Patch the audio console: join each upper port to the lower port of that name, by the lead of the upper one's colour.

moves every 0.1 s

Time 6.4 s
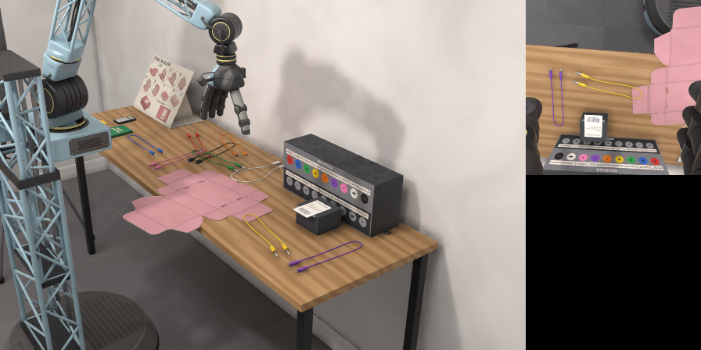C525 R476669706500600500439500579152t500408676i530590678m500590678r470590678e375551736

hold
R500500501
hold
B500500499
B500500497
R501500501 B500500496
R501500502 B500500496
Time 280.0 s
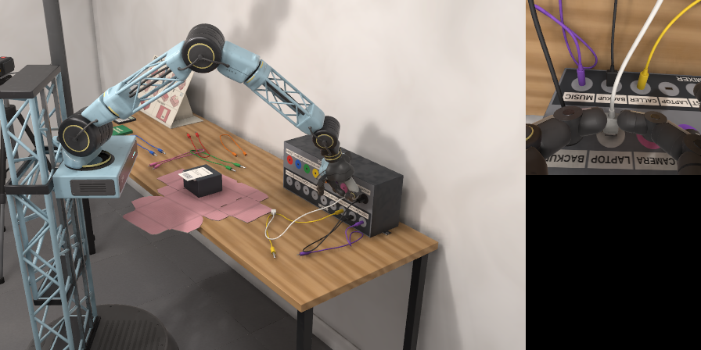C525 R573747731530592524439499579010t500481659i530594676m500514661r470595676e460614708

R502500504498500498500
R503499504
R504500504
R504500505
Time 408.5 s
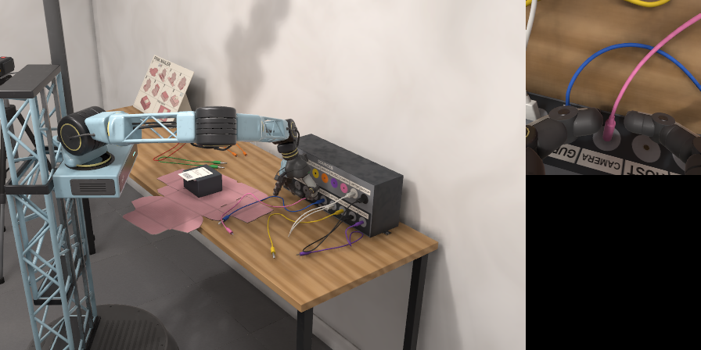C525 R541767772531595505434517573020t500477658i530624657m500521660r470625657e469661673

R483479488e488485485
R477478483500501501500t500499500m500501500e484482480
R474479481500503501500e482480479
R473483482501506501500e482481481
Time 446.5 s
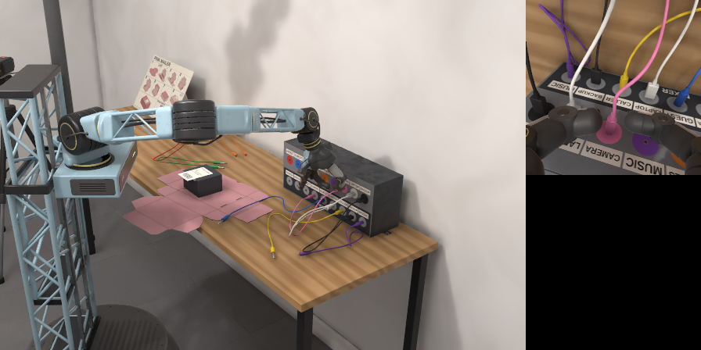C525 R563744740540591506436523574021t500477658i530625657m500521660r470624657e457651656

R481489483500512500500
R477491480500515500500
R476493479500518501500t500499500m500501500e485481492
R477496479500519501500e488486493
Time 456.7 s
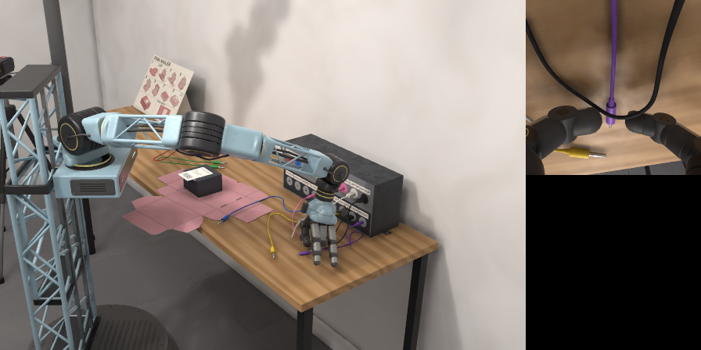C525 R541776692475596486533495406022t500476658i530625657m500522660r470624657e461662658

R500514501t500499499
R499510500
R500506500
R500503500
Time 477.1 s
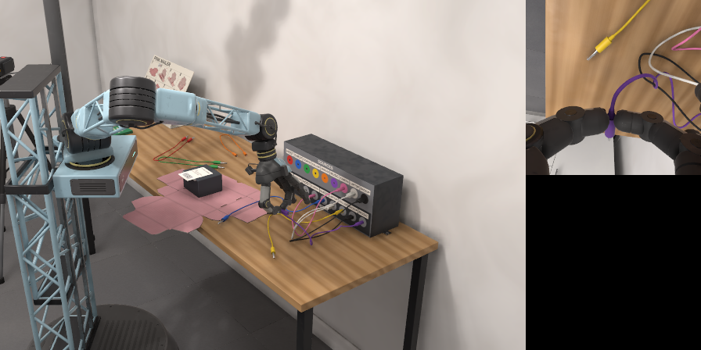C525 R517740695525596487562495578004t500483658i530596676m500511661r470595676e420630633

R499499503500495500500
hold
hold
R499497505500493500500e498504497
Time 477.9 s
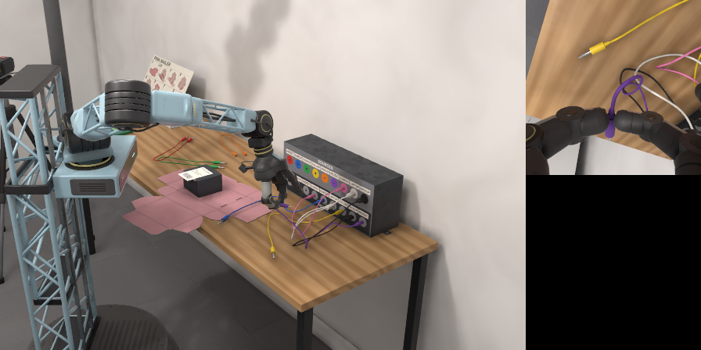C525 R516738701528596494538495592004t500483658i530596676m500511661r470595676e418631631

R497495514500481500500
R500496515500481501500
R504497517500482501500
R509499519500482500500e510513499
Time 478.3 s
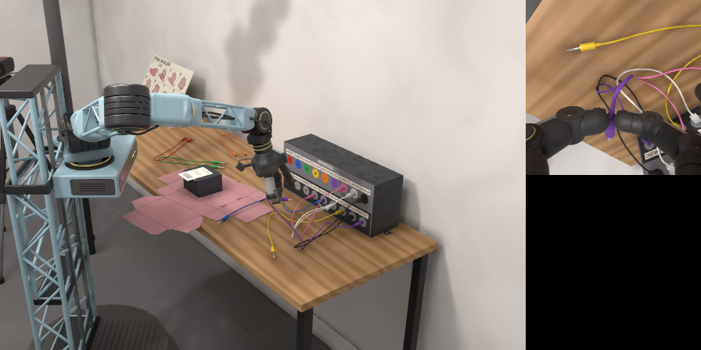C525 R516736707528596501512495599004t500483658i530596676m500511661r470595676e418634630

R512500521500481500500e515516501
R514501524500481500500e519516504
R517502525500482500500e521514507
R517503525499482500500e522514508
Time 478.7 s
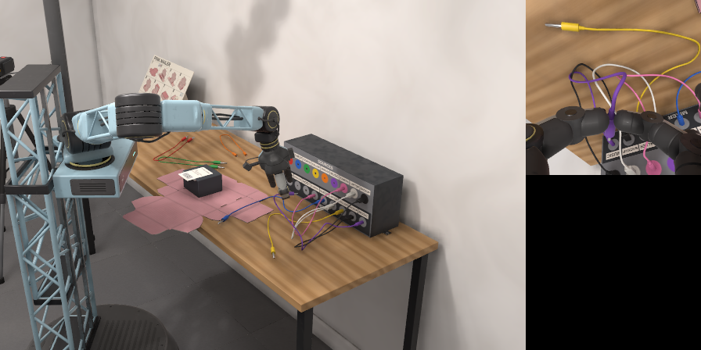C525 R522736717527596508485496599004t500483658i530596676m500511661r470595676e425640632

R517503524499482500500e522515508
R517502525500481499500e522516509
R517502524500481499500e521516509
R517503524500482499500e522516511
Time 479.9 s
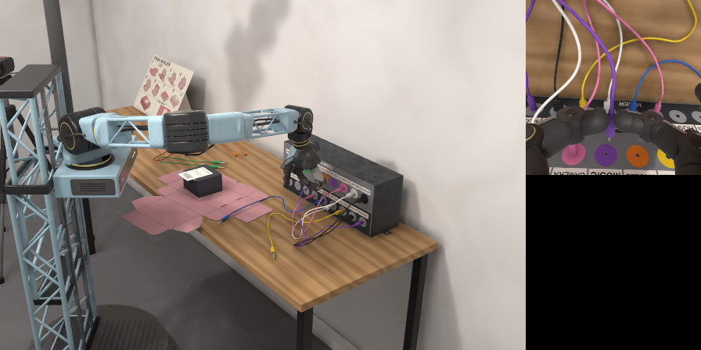C525 R544743743521596518439498579004t500483658i530596676m500511661r470595676e452657648

R509504506
hold
hold
hold
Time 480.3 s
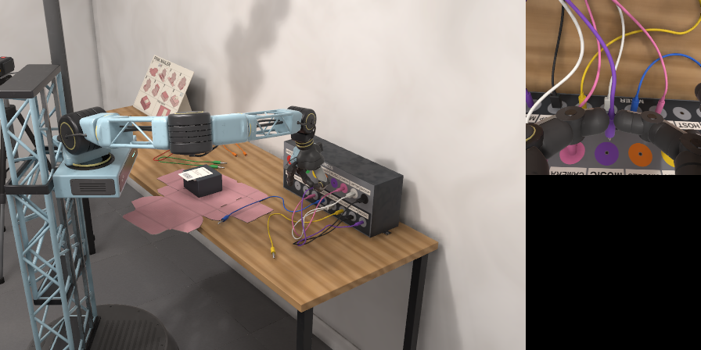C525 R547745745521596518439498579004t500483658i530596676m500511661r470595676e454658650

R504500503t500514491i500499500m500479486r500499500
R508500506t500515490m500478485
R513501509500500501500m500477485
R514501510t500516490
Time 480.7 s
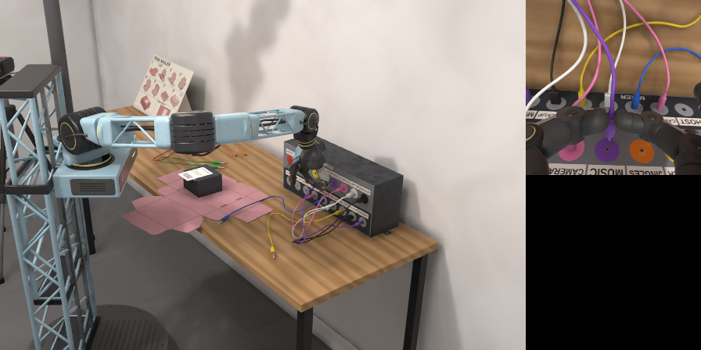C525 R550745747521596518439498579004t500484658i530594676m500511661r470594676e456658653

R515501509
R513501509499501500500e510505512
R509502507
R506503506
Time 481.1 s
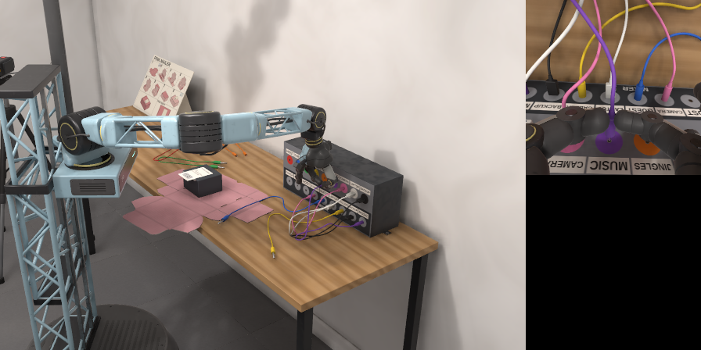C525 R555745750520596518439498579004t500484659i530595676m500511661r470594676e461660658

R505503503
R505502503
R504501503
R503499502
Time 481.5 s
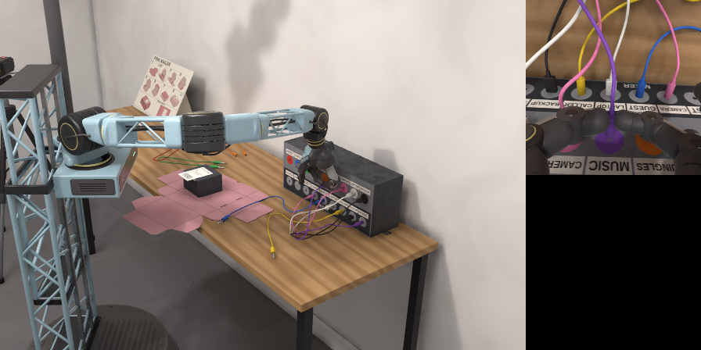C525 R557747752520596517439498580004t500484659i530595676m500511661r470594676e462661660

R502498501
R503499502
hold
hold
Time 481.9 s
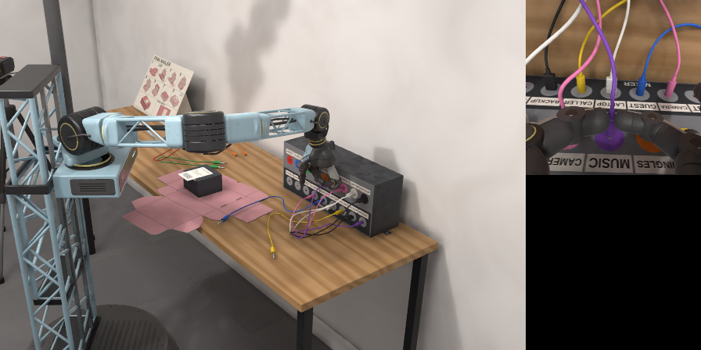C525 R558746752520596517439499580004t500484659i530595676m500511661r470594676e463661661

R501501501
R502501501
hold
R502499501
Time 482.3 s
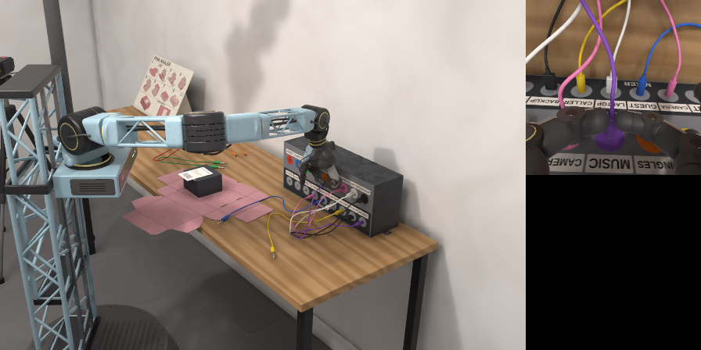C525 R558747752520596517439498579004t500484659i530595676m500511661r470595676e463661661

R501499501
hold
hold
R501499502
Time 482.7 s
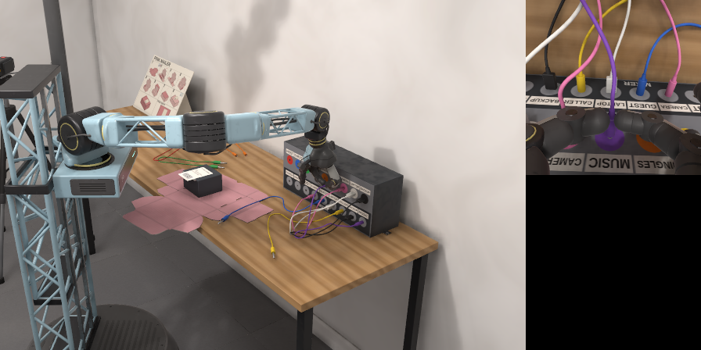C525 R558747752520596517439499579004t500484659i530595676m500511661r470595676e463661661

hold
R502499502
R502500503
hold
R502501503
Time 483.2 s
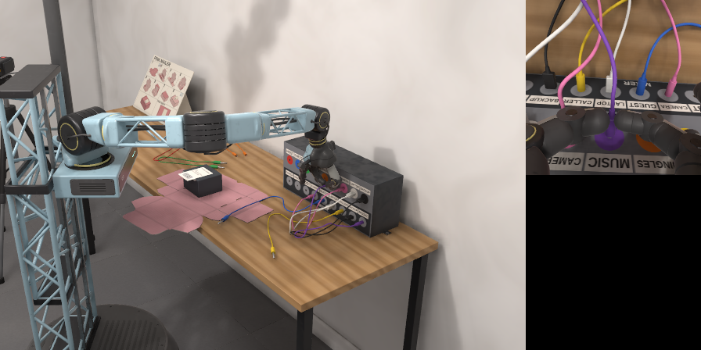C525 R558747752520596517439499579004t500484659i530595676m500511661r470594676e463661661

R503500504
hold
R503499504
hold
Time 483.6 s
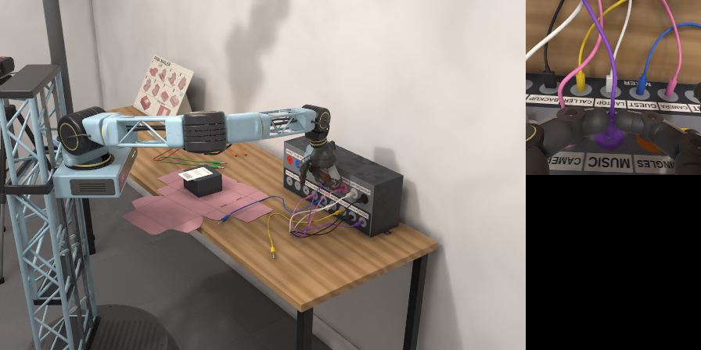C525 R559747753520596517438499578004t500484659i530595676m500511661r470595676e463661662

R503499504
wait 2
R502500503
Rt500512493m500481489
R501500501t500504498m500493497
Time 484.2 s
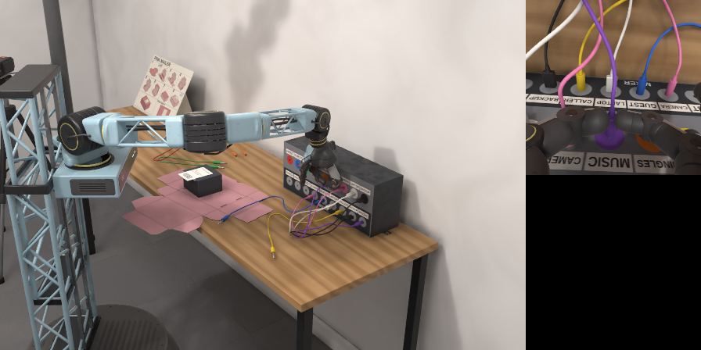C525 R559747753520596517438499578004t500484659i530595676m500511661r470595676e463661662

Rt500499500m500501500
R500500500
Rt500499500
R501500501t500498500m500502500
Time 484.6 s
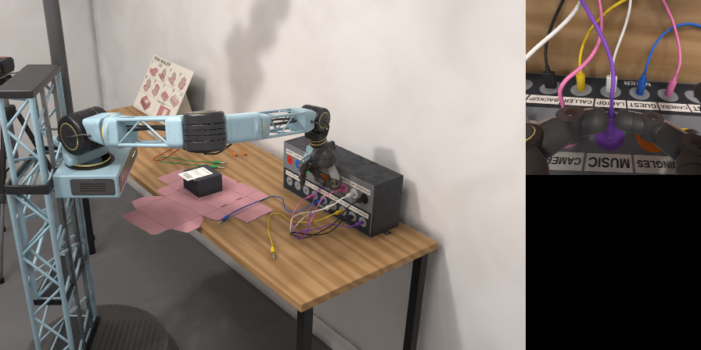C525 R559747752520596518438499579005t500483659i530595676m500512661r470595676e463661661

Rt500496500i500502499m500504500r500502499
R501500501500501499500t500494499i500511494m500508499r500511495
R500501500499500497500t500494499i500517491m500508499r500518491
R498503499497498493500t500497499i500517490r500521488e496497495
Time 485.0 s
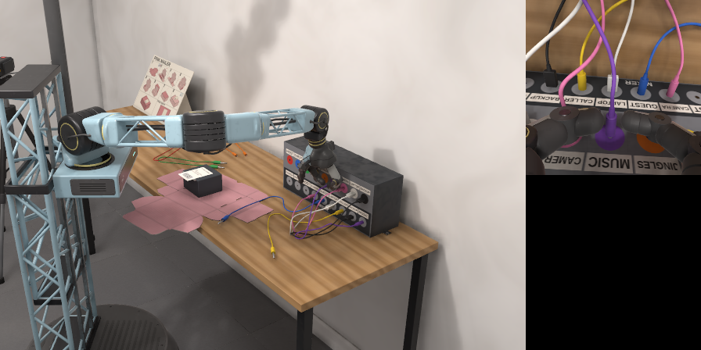C525 R559747752522596517438500578016t500478658i530603672m500518661r470603672e463660661

R496505498495496490500i500515490r500525482
R496506497495496489500i500513490r500515488
R497504499496496491500i500510492r500508493
R498502500497497495500i500507494
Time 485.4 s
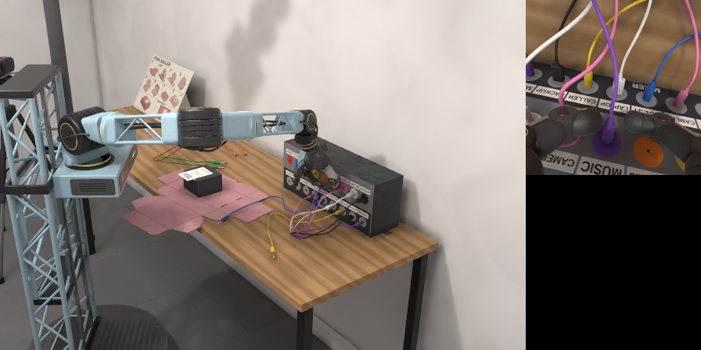C525 R558749752535593512434515574021t500477657i530621659m500521660r470622659e460657659

Ri500504497r500503497
hold
hold
Rt500503500m500496499r500503497
R500500500t500505500m500494499
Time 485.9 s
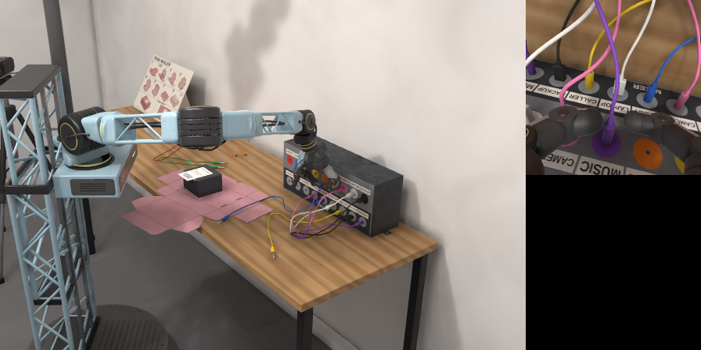C525 R558749752535593512434516573020t500477658i530624657m500520660r470622659e460656659

Rm500495500
Rt500504500m500495500r500503497
R500500499t500503500m500495500
Rt500503500m500495500
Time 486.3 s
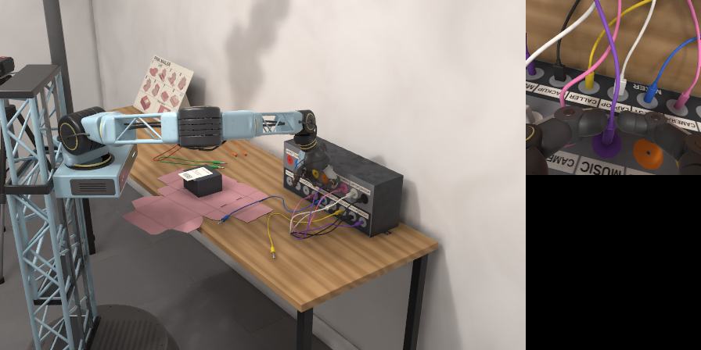C525 R558749751535593512434516573007t500482658i530624657m500513660r470621660e460657659

Rt500504500m500495500
Rt500504500m500495500
Rt500501500m500499500
Rt500507496i500497502m500488493r500502498
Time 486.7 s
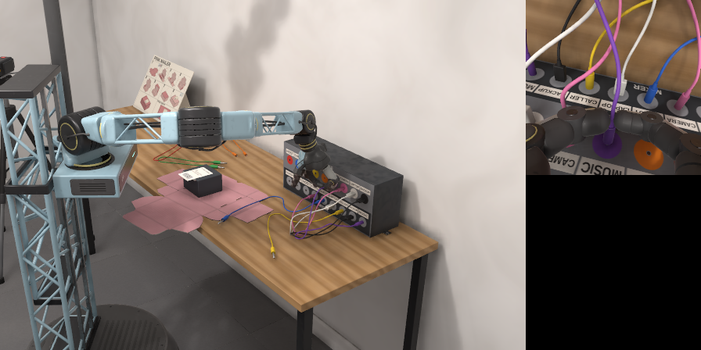C525 R558749751535593512434516573003t500485658i530624657m500510661r470621660e460657658

Rt500514491i500493506m500478485r500498501
Rt500519487i500493506m500470477r500495504
Ri500492506m500471478r500493505
R500500501t500518488i500492506m500472479r500495504
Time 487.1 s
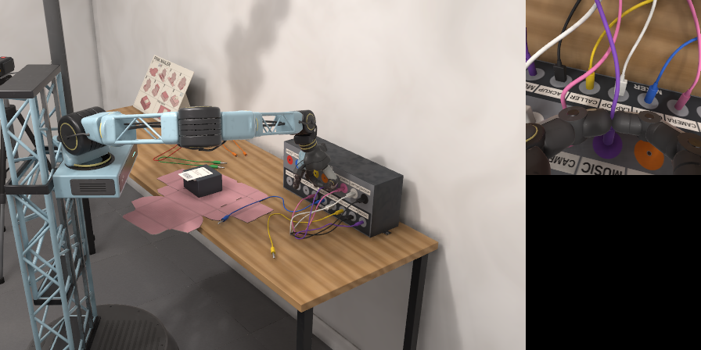C525 R558749751535593512434516573000t500486657i530617663m500508659r470613667e460657658

R500500501i500492506r500497502
Ri500492505m500472479r500499500
Ri500492505
Ri500492505r500501499
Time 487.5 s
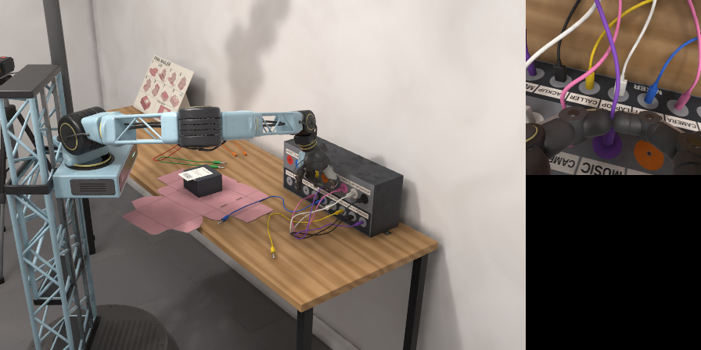C525 R558749751535593512434516573000t500486657i530606670m500508659r470604673e460657659

R500499501i500492505
R501499503i500492504
R502499504
R504500506
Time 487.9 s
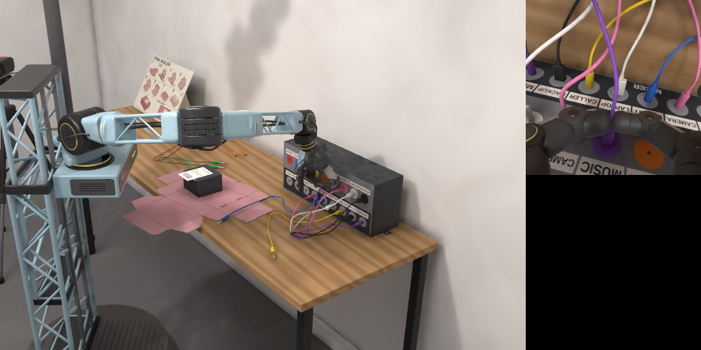C525 R558749752535593512434516573000t500486657i530597675m500508659r470603673e460656659

R505500506i500497501
R505500507
R504500507
R504500506
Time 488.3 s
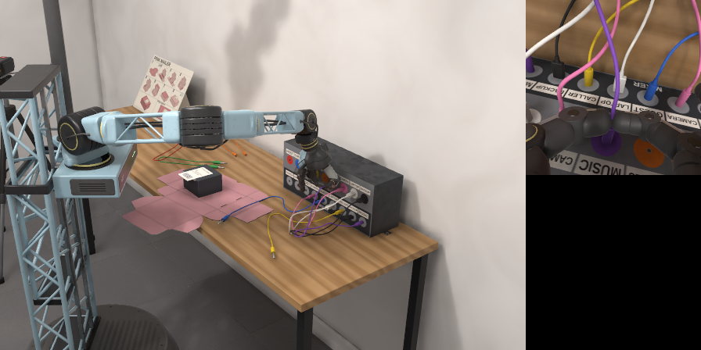C525 R559749753535593512434516573000t500486657i530595676m500508659r470603673e461657660

R504500506
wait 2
R502500504
R500499502t500518489m500472480r500506496e500503499
R499499502t500512492i500507497m500481486r500510494
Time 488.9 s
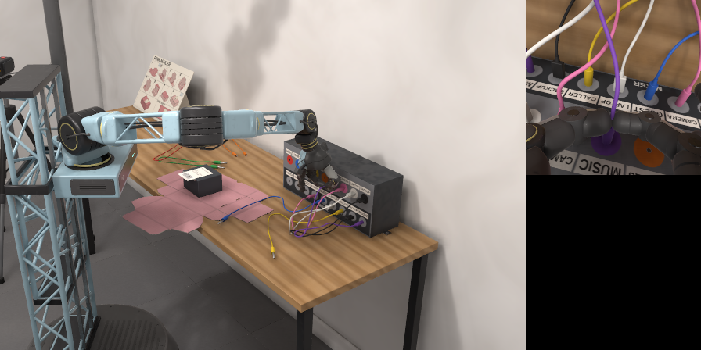C525 R559749753535593512434516573000t500486657i530595676m500508659r470603673e461657660

R498499502t500500498i500520489m500498496r500517488
Rt500492501i500522486m500511500r500513491
R499500501t500491502i500520486m500513501r500514489
Rt500492502i500514489m500514502r500506494
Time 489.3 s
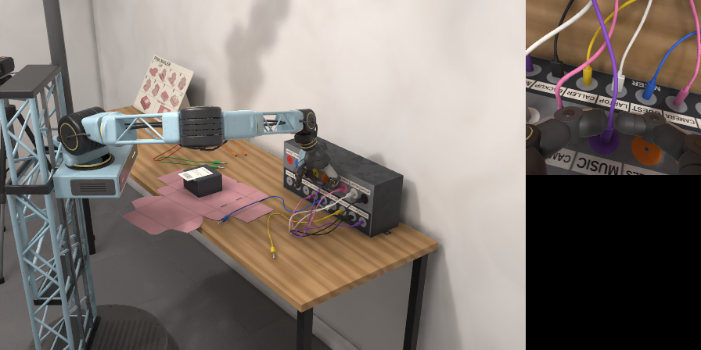C525 R558749753535593512434516573007t500482657i530614666m500512658r470617663e461657660

R499499500t500494501m500506502r500506494
R498497499t500498500
R497496498t500500499m500499500r500503498
R498497498
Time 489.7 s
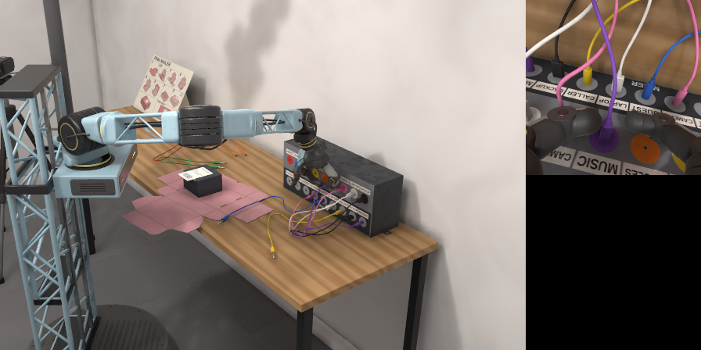C525 R557748753535593512433516573022t500476658i530624657m500521660r470625657e460656659

Rt500501500
hold
hold
R499497499
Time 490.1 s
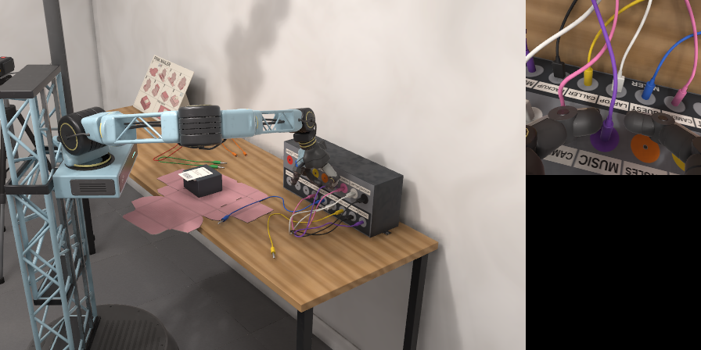C525 R557747752535593512433516573021t500477658i530625657m500521660r470625657e460656659

R497494499
R493489499
R487486500e493491494
R479484502e490488492
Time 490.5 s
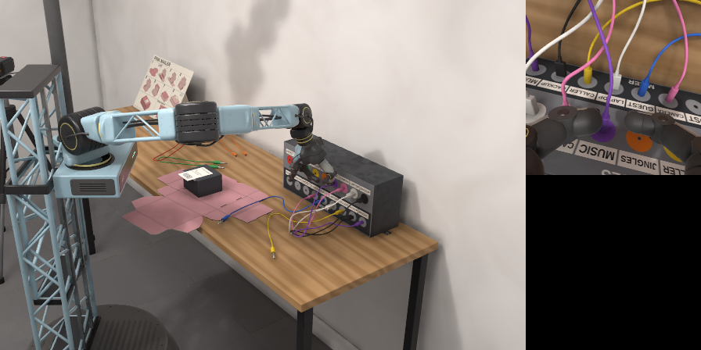C525 R553743752535593512434516573021t500477658i530625657m500521660r470625657e458653658

R471484506t500499500m500501500e488484492
R464486512e489483494
R460489518e491484496
R460493525501499502500
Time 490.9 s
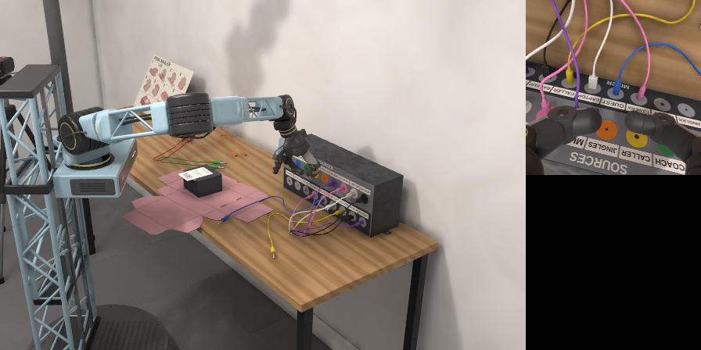C525 R538737758536593512434516573022t500476658i530625657m500522660r470625657e454646655

R462496532
R464499539501498503500e508493514
R465501544502497503500e512498518
R466503545502497504500e514500520
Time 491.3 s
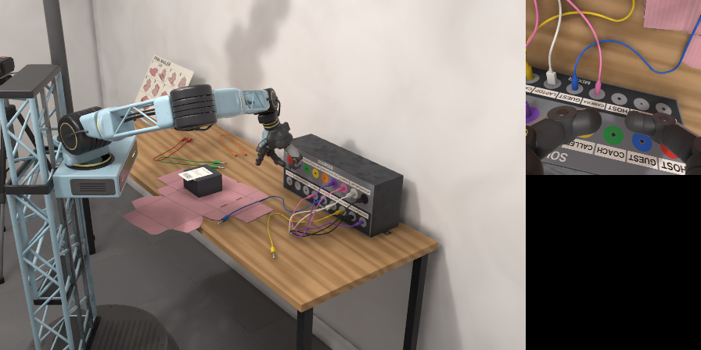C525 R524737774532594515431512571022t500476658i530625657m500522660r470625657e456643660

R466502545502498504500e515499524
R465501546501498504500e516499525
R466502545501498503500e516499526
R465502546502497503500e516501528
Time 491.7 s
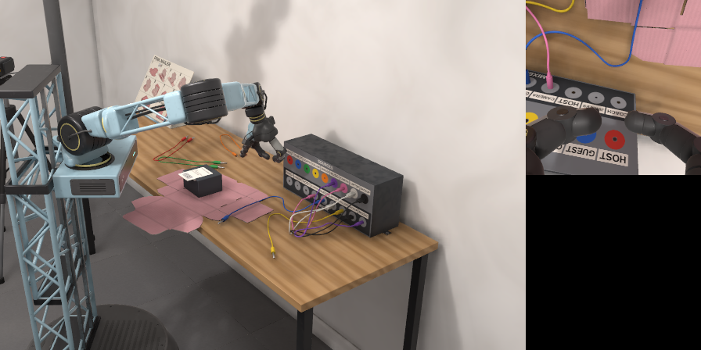C525 R509738792527595517429508570022t500476658i530625657m500522660r470625657e462642671

R466502546502497503500e516502530
R465501546502497504500e516502532
R465502545502498504500e516502534
R466502545502498503500e516504535
